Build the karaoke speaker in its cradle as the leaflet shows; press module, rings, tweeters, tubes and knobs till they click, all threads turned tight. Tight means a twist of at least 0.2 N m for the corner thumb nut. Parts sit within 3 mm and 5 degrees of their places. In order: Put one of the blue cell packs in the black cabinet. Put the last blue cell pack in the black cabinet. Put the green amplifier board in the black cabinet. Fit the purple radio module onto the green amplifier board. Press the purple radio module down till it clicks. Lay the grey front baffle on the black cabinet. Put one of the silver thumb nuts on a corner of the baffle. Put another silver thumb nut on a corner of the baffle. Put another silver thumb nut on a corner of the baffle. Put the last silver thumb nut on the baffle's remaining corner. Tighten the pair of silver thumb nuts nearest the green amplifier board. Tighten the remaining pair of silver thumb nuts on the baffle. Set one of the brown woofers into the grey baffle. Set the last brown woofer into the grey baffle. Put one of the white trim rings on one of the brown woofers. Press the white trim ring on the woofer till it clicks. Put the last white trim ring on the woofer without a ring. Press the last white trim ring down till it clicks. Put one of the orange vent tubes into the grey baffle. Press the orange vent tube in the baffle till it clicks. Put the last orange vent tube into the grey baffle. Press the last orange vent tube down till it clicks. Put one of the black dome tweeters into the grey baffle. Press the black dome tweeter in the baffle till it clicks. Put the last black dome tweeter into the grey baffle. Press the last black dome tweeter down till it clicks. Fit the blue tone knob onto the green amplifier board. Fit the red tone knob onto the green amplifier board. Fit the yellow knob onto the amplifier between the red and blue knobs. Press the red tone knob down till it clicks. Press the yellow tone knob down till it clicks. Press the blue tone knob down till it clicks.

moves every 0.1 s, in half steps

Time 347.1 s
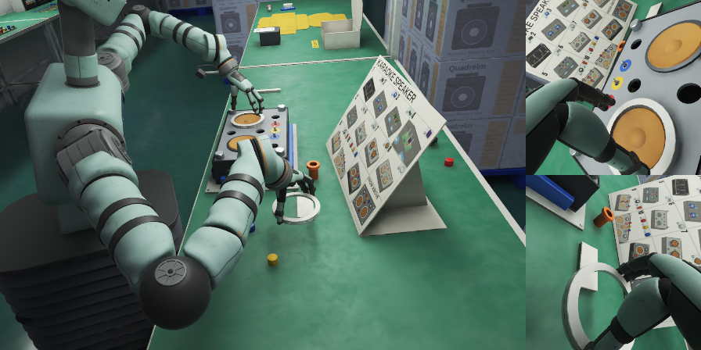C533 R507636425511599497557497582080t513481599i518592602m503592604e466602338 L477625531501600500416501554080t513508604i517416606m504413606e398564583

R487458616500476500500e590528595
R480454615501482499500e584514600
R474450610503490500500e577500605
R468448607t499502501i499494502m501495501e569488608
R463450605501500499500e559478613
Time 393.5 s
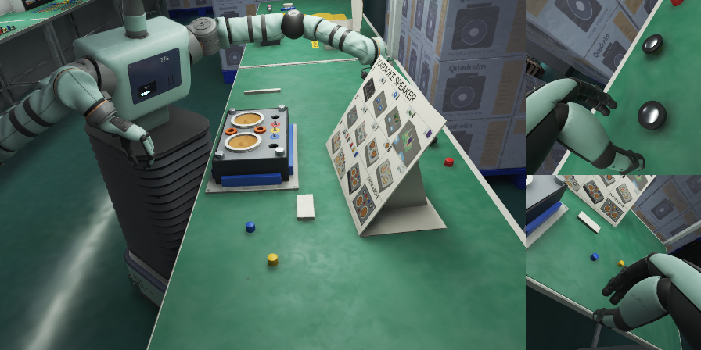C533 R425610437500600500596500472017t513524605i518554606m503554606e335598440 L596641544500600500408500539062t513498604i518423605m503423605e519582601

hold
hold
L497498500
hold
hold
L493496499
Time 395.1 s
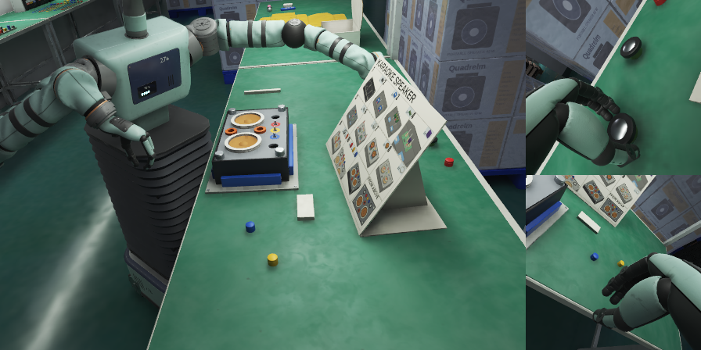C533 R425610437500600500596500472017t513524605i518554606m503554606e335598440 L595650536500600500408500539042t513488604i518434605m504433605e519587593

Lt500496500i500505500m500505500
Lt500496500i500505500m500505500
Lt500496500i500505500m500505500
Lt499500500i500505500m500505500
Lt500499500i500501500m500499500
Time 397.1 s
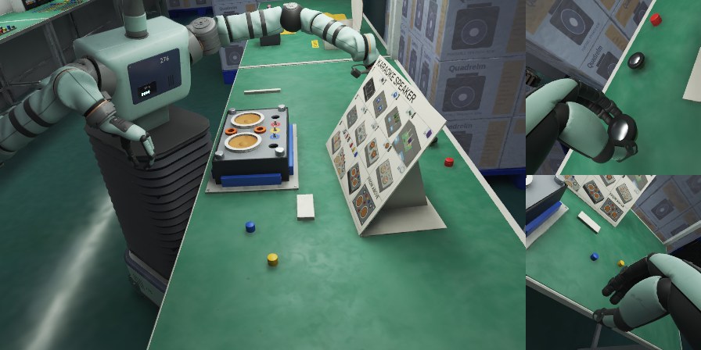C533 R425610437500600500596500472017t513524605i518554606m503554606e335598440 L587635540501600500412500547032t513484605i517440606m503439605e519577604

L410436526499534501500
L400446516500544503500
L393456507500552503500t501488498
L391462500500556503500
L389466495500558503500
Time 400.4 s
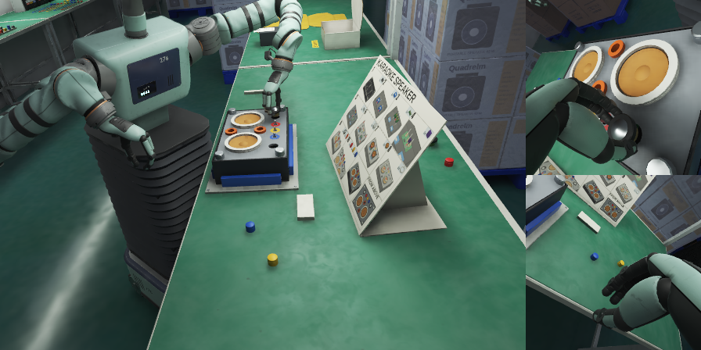C533 R424610437500600500596500472017t513524605i518554606m503554606e336598440 L498628534505599511555488583032t513484604i518440605m503439605e515569620

L499506501e504494490
L497504500e501494490
L496500499e503500494
L497500500494500503500e499506504
L500500503489500506500e496510516
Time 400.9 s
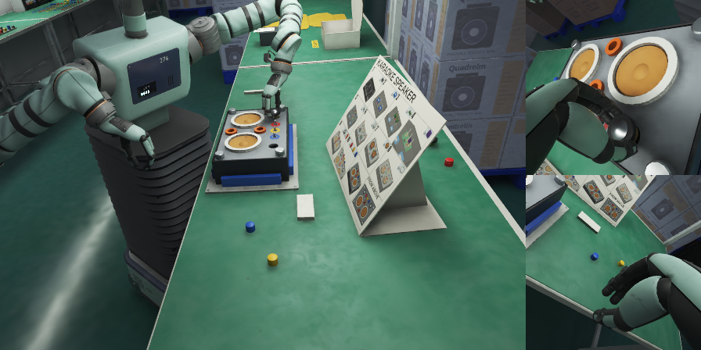C533 R424610437500600500596500472017t513524605i518554606m503554606e336598440 L498630534505599510555489583032t513484605i518440605m503440605e515569619

L503502506486500509500
L503502508485500510500
L503500506489498506500
hold
L499498501
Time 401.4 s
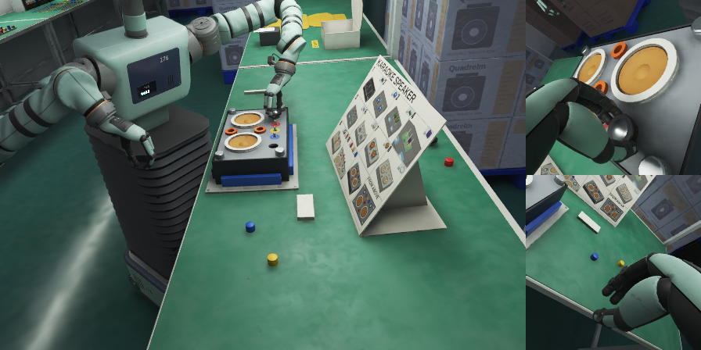C533 R425610437500600500596500472017t513524605i518554606m503554606e336598440 L499630535499600500554501584032t513484605i518440605m503440605e513571624

hold
hold
hold
hold
L496498502
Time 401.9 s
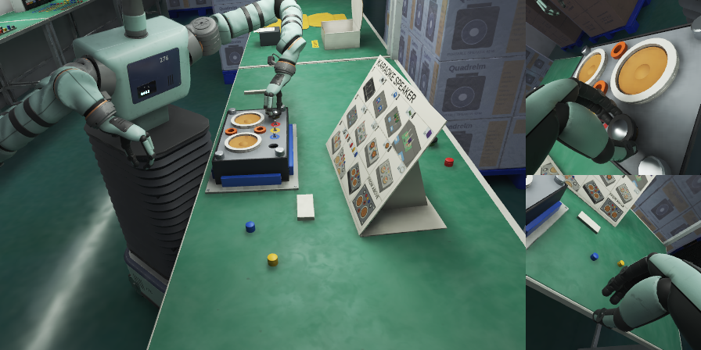C533 R424610437500600500596500472017t513524605i518554606m503554606e336598440 L499630535499600500554500584032t513484605i518440605m503440605e513571624

hold
hold
hold
L500504503
L500512503
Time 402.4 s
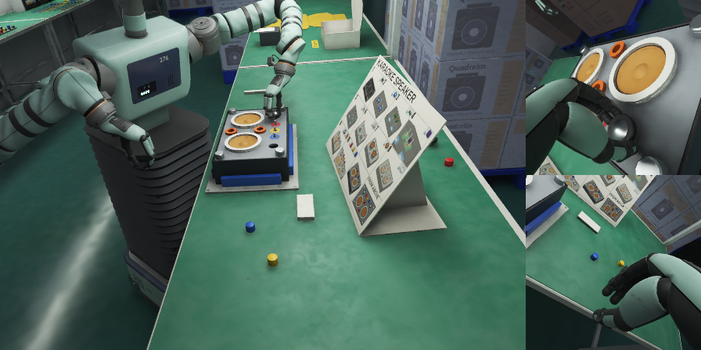C533 R424610437500600500596500472017t513524605i518554606m503554606e336598440 L498632535499600500554500584032t513484605i518440605m503440605e513571624

L499508501
hold
hold
L499500501499502501500t501494499i500504499m500502500
Lt501500500i500501500m500501500
Lt500501500i500499500m500499500
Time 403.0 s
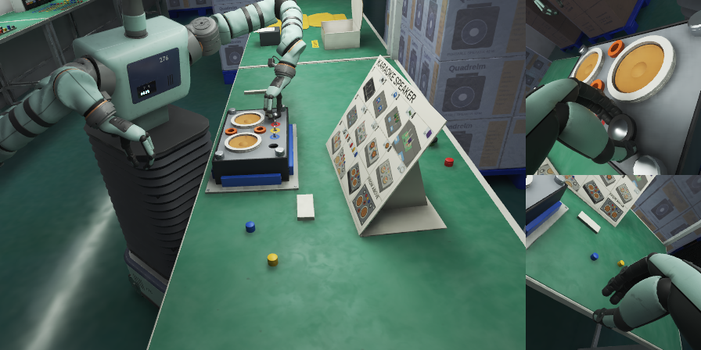C533 R424610437500600500596500472017t513524605i518554606m503554606e336598440 L498632535499600500555501583033t513485605i518439605m503439605e513571624

Lt500502500i500499500m500498500
Lt500502500i500498500m500497500
Lt500503500i500497500m500497500
Lt500506500i500494500m500495500
Lt500507500
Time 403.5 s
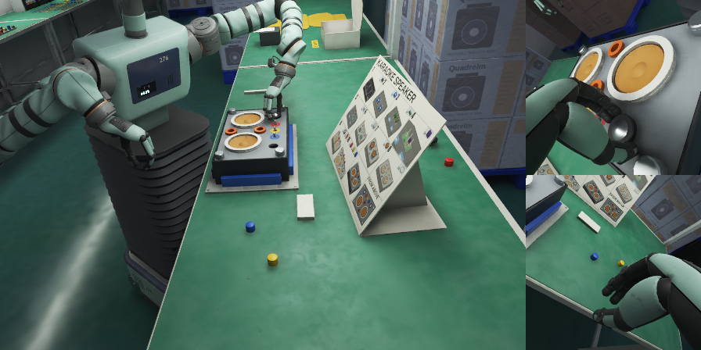C533 R424610437500600500596500472017t513524605i518554606m503554606e336598440 L498632535499600500555501583039t513487604i518435605m503435605e513572624

hold
Lt499505500
L499492504m501499500
L499476504497500500500
L500472503m500499500
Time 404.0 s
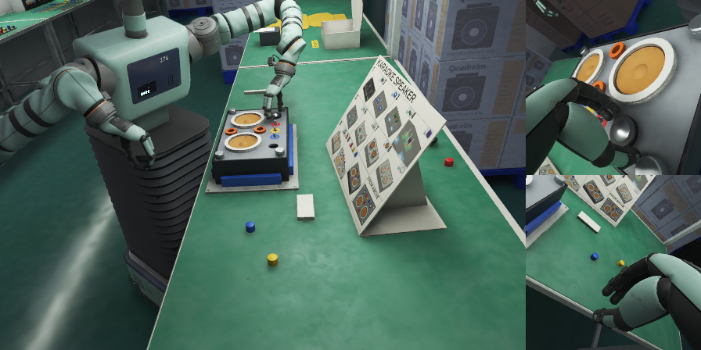C533 R425610437500600500596500472017t513524605i518554606m503554606e336598440 L498630535499600499555502583047t512492604i518432605m504432605e513571625

Lt500499500
Lt501497500
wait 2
Lt500499500
Lt500497500i500503500m500503500
Lt500492500i500508500m500508500
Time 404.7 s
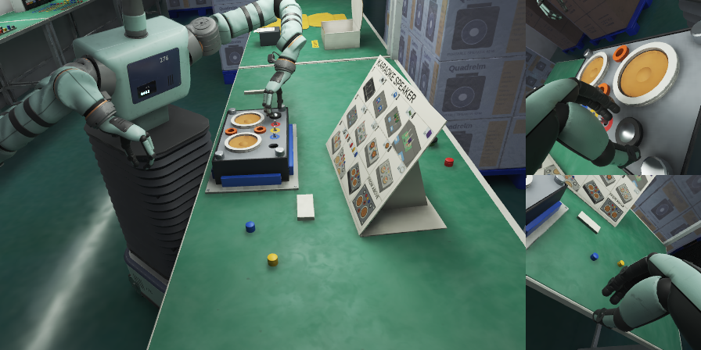C533 R424610437500600500596500472017t513524605i518554606m503554606e336598440 L499629535499600499555502583045t513490604i518432605m503432605e513570625

Lt500488500i500512500m500512500
Lt500495500i500505500m500505500
Lt501489498i499507498m500503499
Lt499500500i500503500m500502500
Lt500498500m500504500
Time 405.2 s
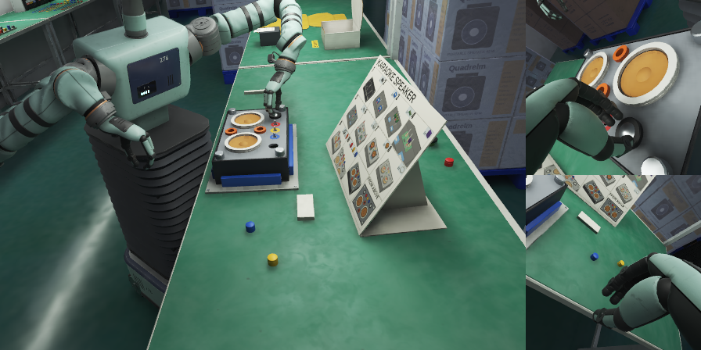C533 R424610437500600500596500472017t513524605i518554606m503554606e336598440 L499629535499600499555502583022t513477604i518444605m503442605e513570625

Lt500493498i500504499m500502499
Lt503474491i499516494m500508497
Lt500501500i499500500m500499500
Lt500494499i500505499m500503500
Lt499512504i501492503m500498502
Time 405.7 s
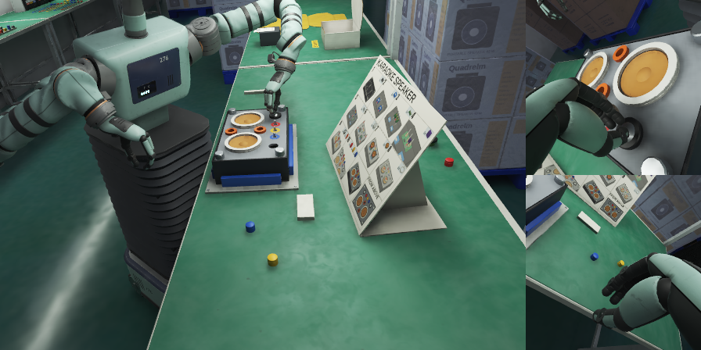C533 R424610437500600500596500472017t513524605i518554606m503554606e336598440 L499629535499600499555502583007t514468602i517451604m503446604e513570625

hold
L499504501t499508502m500498501
L499512501
L499514501
L497516503
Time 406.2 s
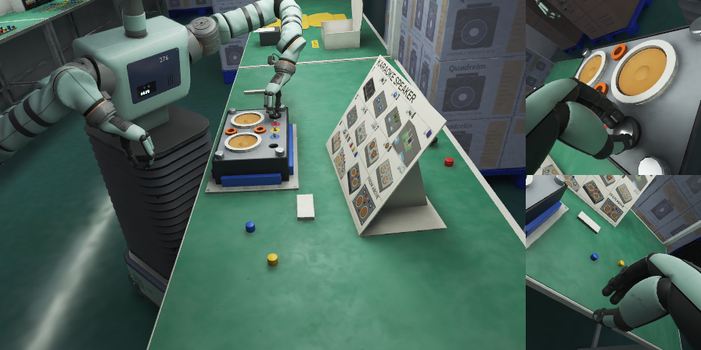C533 R424610437500600500596500472017t513524605i518554606m503554606e336598440 L498630535499600498555502583018t513476604i518446605m503445605e513571625

L500522503
L500528503500500500500
Lt501501501i500498500
L501526501
L501508501
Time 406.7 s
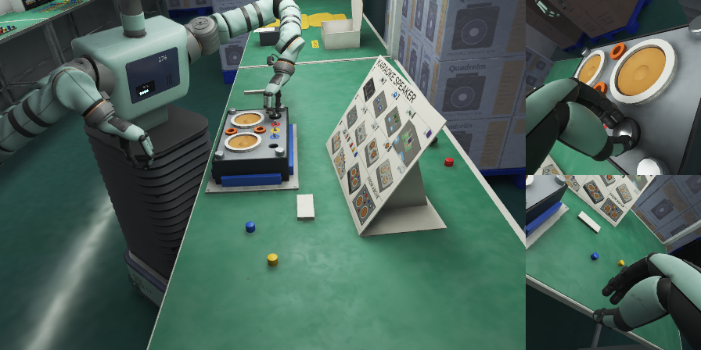C533 R424610437500600500596500472017t513524605i518554606m503554606e336598440 L498630535500600499555501584018t512477604i518446605m503445605e513571624

L500488503t501498500i500501500m500501500
L500486503t501492498i500506499m500503499
L497488503t500501500i500500501m500499500
Lt500503501i500498501
hold
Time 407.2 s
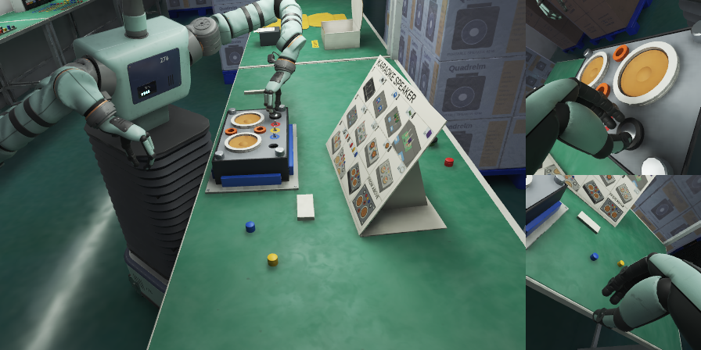C533 R424610437500600500596500472017t513524605i518554606m503554606e335598440 L498629535499600498555502583017t513475604i518446606m503445605e513570625

L499494501t500504501i500496500m500497501
L503482503500498500500t500509500i500491499m500492500
L507470507500496500500t500513500i500487500m500487500
L526478519500486500500t500517500i500484500m500484500
L548496534500472500500t500515500i500486500m500486500
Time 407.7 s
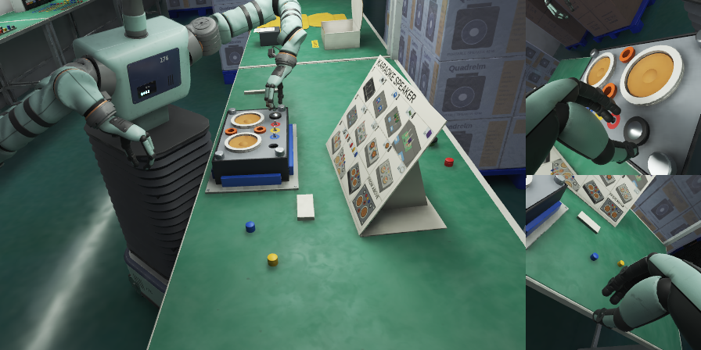C533 R424610437500600500596500472017t513524605i518554606m503554606e336598440 L501624537499600498551502586044t513489605i518432606m503432605e511568628

L571508550500460500500
L588514558500450500500
L596516562500446500500i500498500
L597514563501446499500
L594514563501448499500
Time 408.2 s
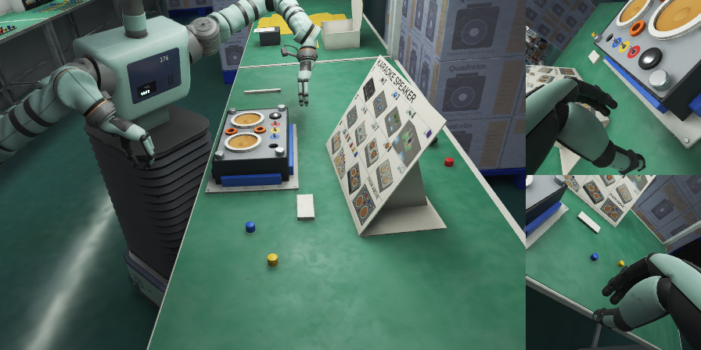C533 R425610437500600500596500472017t513524605i518554606m503554606e336598440 L525628552499600498507502600063t513499605i518423605m503423605e502565641

L594516563501448499500
L596516562501446499500
L597514563501446499500
L596514562501446499500
L596516562501446499500
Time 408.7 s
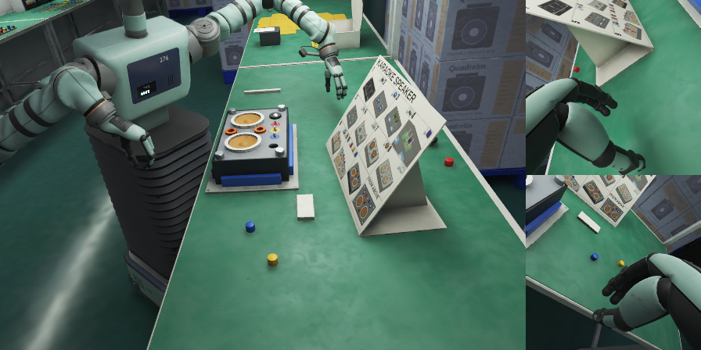C533 R425610437500600500596500472017t513524605i518554606m503554606e336598440 L552633569500600499457501590063t513499605i518423605m503423605e499564644

L596516562501446499500
L596516562501446499500
L596516562501446499500e522514477
L595516559501446499500
L594512558501448499500
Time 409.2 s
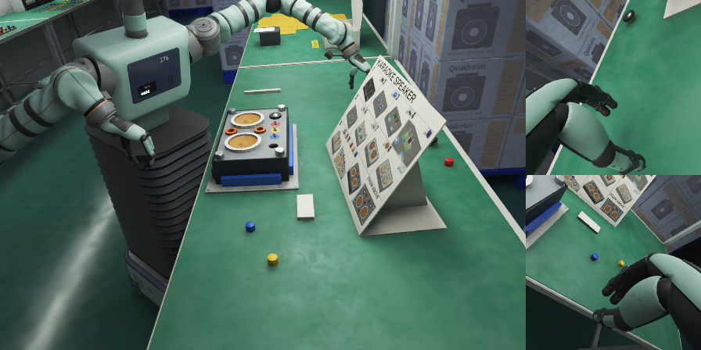C533 R425610437500600500596500472017t513524605i518554606m503554606e336598440 L579638587500600499418500557063t513499605i518423605m503423605e504568640

L587514556501450499500
L568510544501460499500
L549506529501472499500
L525502515501484499500
hold
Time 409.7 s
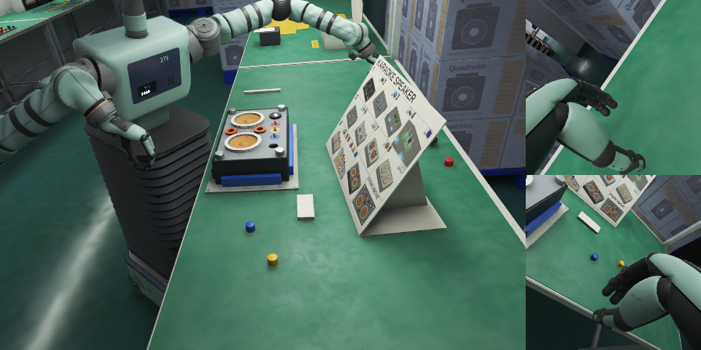C533 R425610437500600500596500472017t513524605i518554606m503554606e336598440 L595641598499600499404499528063t513499605i518423605m503423605e509573633

hold
hold
hold
hold
L499496499
L500496497
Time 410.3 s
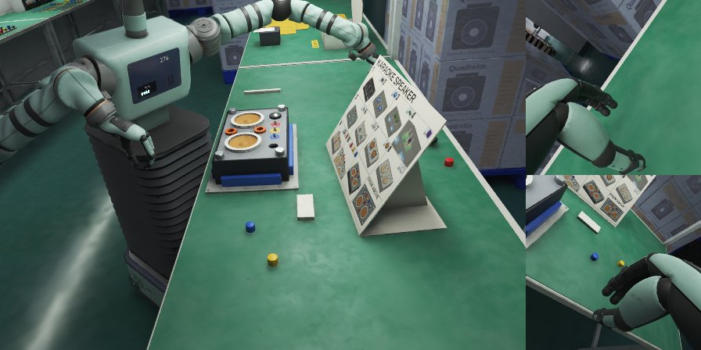C533 R425610437500600500596500472017t513524605i518554606m503554606e336598440 L596641597500600500404500528063t513499605i518423605m503423605e509573633

hold
hold
L497496500
hold
B501501496
B505504484
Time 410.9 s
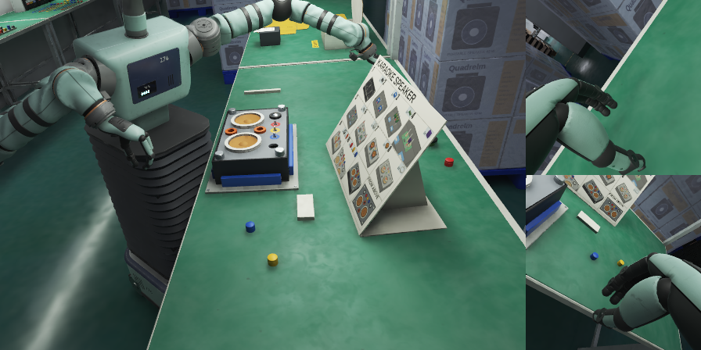C533 R423610437500600500596500471017t513524605i518554606m503554606e335598441 L596641595500600500404500529063t513499605i518423605m503423605e510574632

B510509468
B515513454
B519516443
B521517436
B521517434
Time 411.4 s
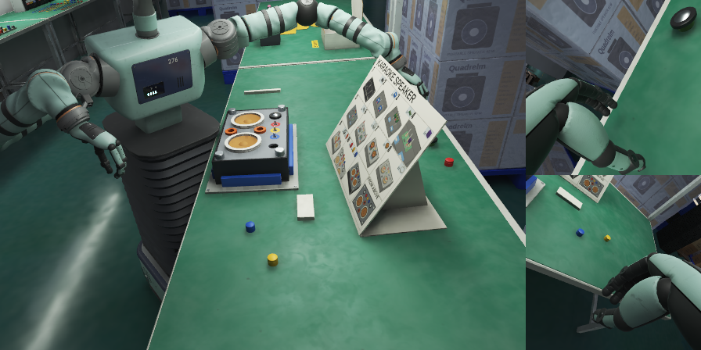C533 R409610431500600500588500452017t513524605i518554606m503554606e324598451 L610642551499600500412500548063t513499605i518423605m503423605e531574607

B520516438
B517514447
B513511459
B508507474
B503503489
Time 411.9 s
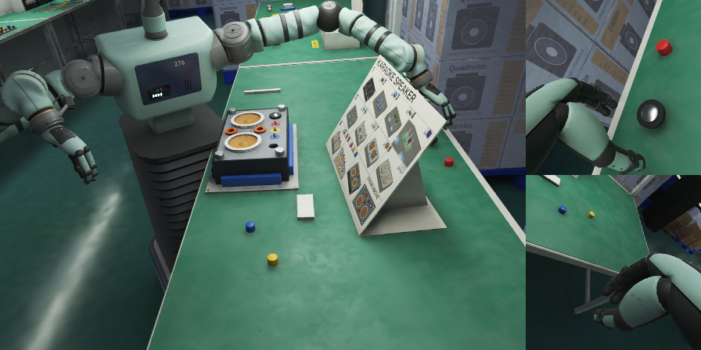C533 R396610428500600500579500439017t513524605i518554606m503554606e314598464 L614642515499600500421500561063t513499605i518423605m503423605e546573580

hold
hold
hold
hold
hold
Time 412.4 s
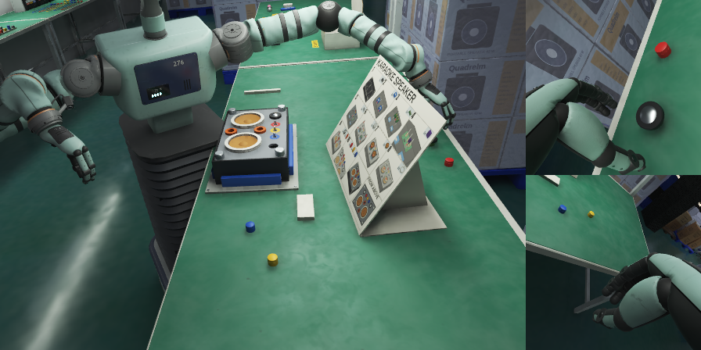C533 R396610428500600500579500439017t513524605i518554606m503554606e314598464 L613642515500600500421500561063t513499605i518423605m503423605e546574580

hold
hold
hold
hold
L491510481t500497500i500503500m500503500
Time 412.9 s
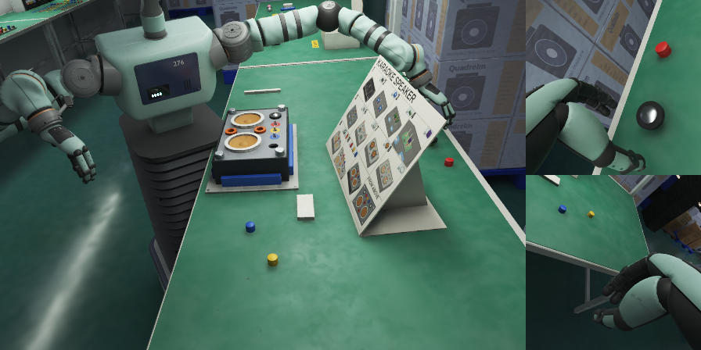C533 R396610428500600500579500439017t513524605i518554606m503554606e314598464 L613642515500600500421500561063t513499605i518423605m503423605e546574580

L483524462t500496500i500505500m500505500
L485534467t500495500m500505500
L489536479t500496500i500505500m500505500
L493522490t500496500i500505500m500505500
Lt500496500i500505500m500505500
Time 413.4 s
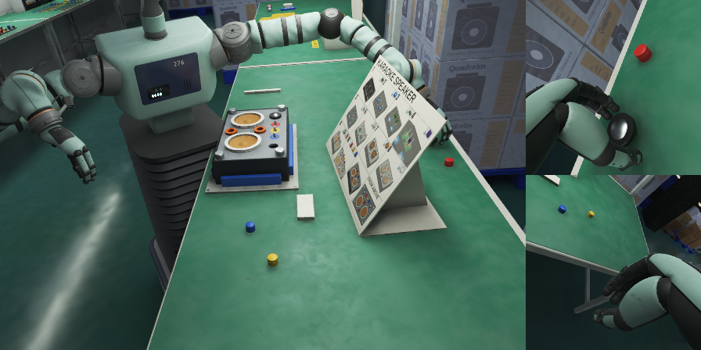C533 R396610428500600500579500439017t513524605i518554606m503554606e314598464 L611650508500600500421500561050t513493605i518430605m503430605e547578574

L497496503t500496500i500505500m500505500
Lt500496500i500505500m500505500
Lt500496500i500505500m500505500
Lt500496500i500505500m500505500
Lt500496500i500505500m500505500
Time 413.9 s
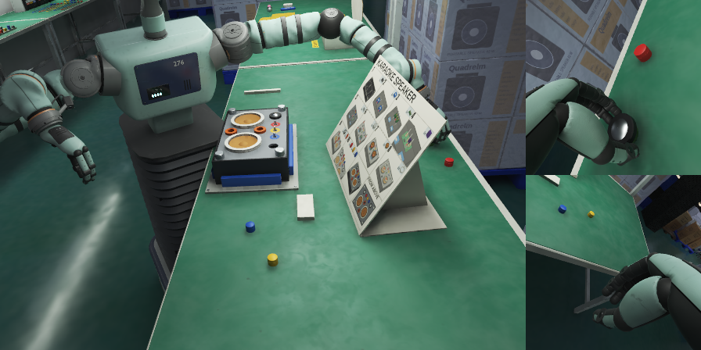C533 R396610428500600500579500439017t513524605i518554606m503554606e314598464 L610650508500600500421500561036t513487605i518438605m503439605e547578574

Lt500496500i500505500m500505500
Lt500499500i500501500m500501500
Lt500494499i500503499m500501499
Lt500489499i500505499m500502499
Lt501487497i499508498m500504498
Lt501488498m500504499
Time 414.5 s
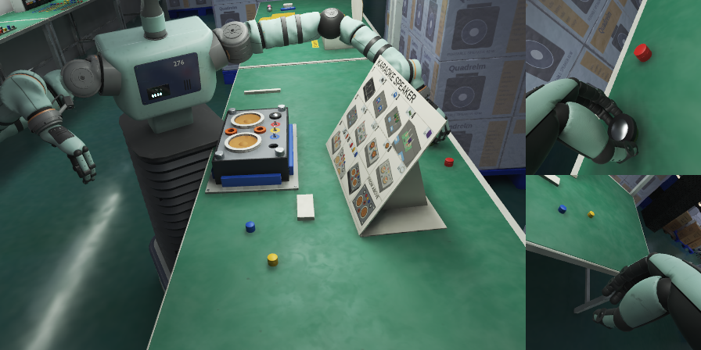C533 R396610428500600500579500439017t513524605i518554606m503554606e314598464 L610650508500600500421500561032t513485605i518440605m503440605e547578574

Lt501487498i499509498m500506499
Li500509498
L497494503
hold
hold
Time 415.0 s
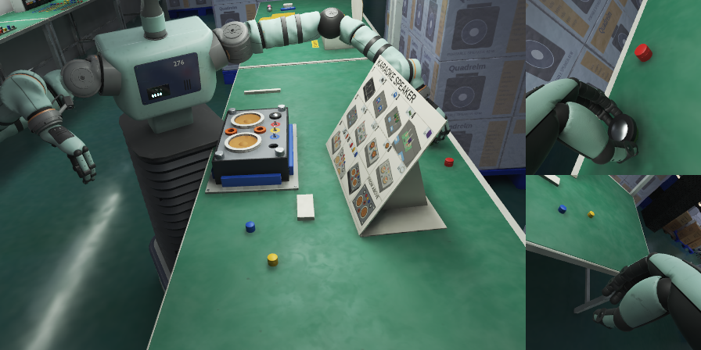C533 R396610428500600500579500439017t513524605i518554606m503554606e314598464 L610650508500600500421500561032t513485605i518441605m503441606e547578574

L499496501
hold
L499484501500502500500
L497460503
L497432506500510500500
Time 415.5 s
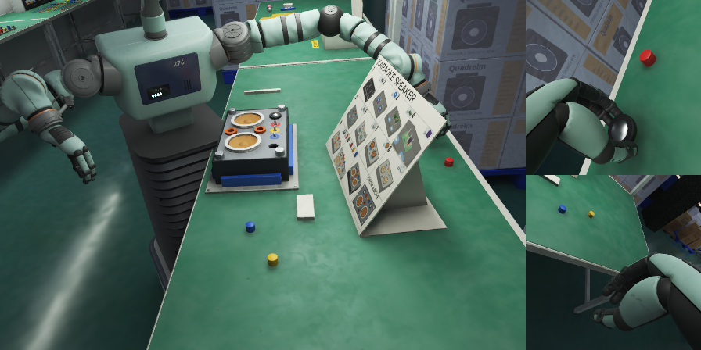C533 R396610428500600500579500439017t513524605i518554606m503554606e314598464 L610644508500600500422500563032t513485605i518441605m503441606e547576576

L500406511500522500500
L503390517500532500500
L504384520500538500500
L504384520500540500500
L502382518500540500500
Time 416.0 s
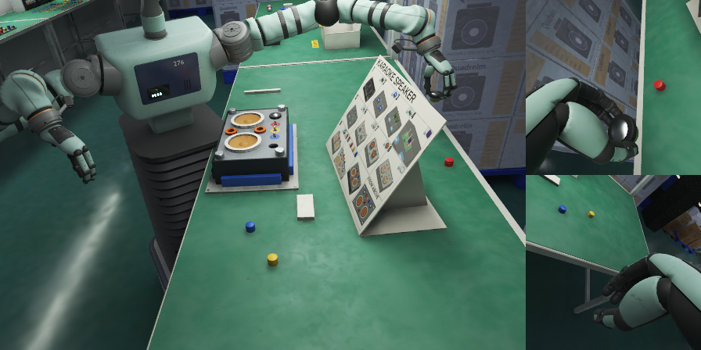C533 R396610428500600500579500439017t513524605i518554606m503554606e314598464 L612614513500600500447500584032t513485605i518441605m503441606e545569581

L489384517500540500500
L469388518500542500500
L447398516500540500500
L425412512500538500500
L410428509501534501500
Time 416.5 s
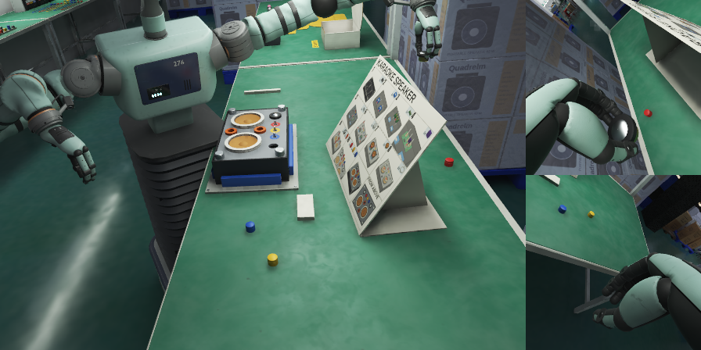C533 R396610428500600500579500439017t513524605i518554606m503554606e314598464 L599587517501600500482501598032t513485605i518441605m503441606e543563584

L397442505501530501500
L391454502501526501500
L387462501500522503500
L384472498500520503500
L382478497500520503500
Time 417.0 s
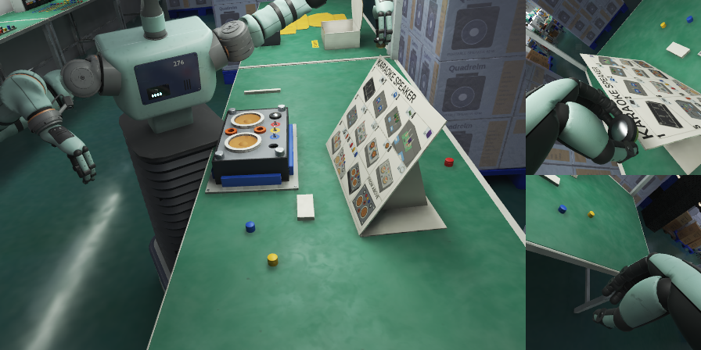C533 R396610428500600500579500439017t513524605i518554606m503554606e314598464 L569577517501600500505500600032t513485605i518441605m503441606e538558598

L381482498500518503500
L380486497500516503500e489500523
L381490496502514504500
L382494494502514504500
L381498493500514503500
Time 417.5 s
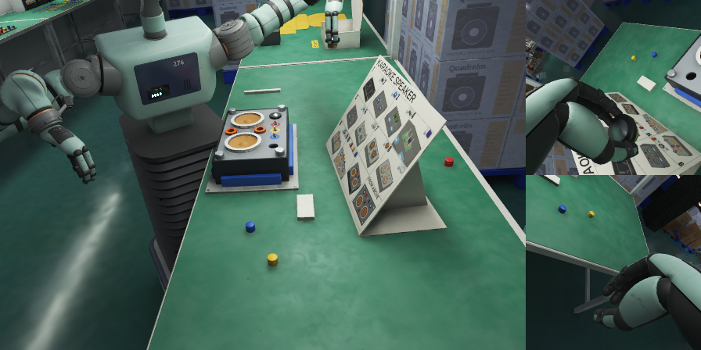C533 R396610428500600500579500439017t513524605i518554606m503554606e314598464 L537574515501600500520500598032t513485605i518441605m503441606e534557604

L379500491500514503500
L381504490500514503500
L382508489500516503500
L383516484500516503500
L386526478500518503500
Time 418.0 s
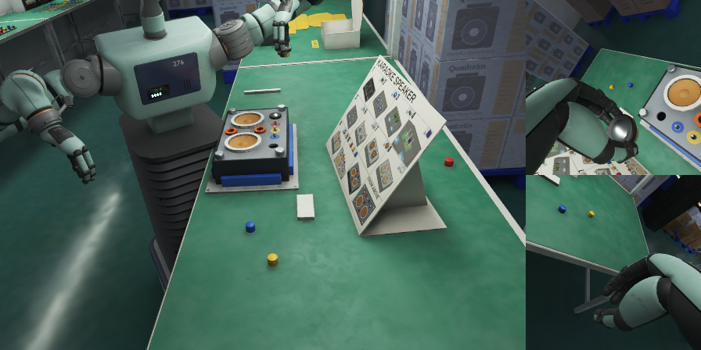C533 R395610428500600500579500439017t513524605i518554606m503554606e314598464 L505577511501600500535499594032t513485605i518441605m503441606e536556599

L397542472500518503500
L414558466500516503500
L443574461500516503500e520510431
L474588457500514503500
L500596456499510501500
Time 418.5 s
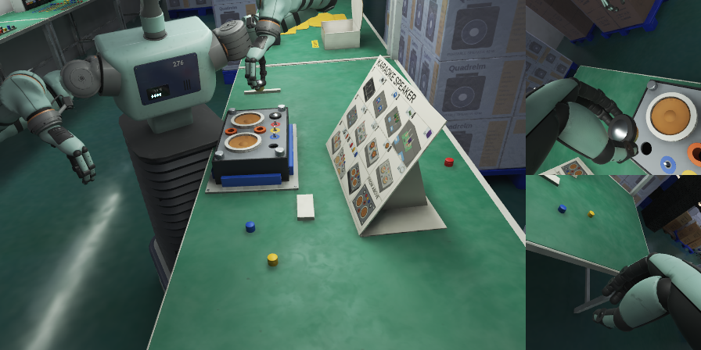C533 R395610428500600500579500439017t513524605i518554606m503554606e314598464 L490596500501600501549499587032t513485605i518441605m503441606e542559581

L514602456499508501500
L520602455499508501500
L520600458500508500500
L516588468500506500500
L508570483
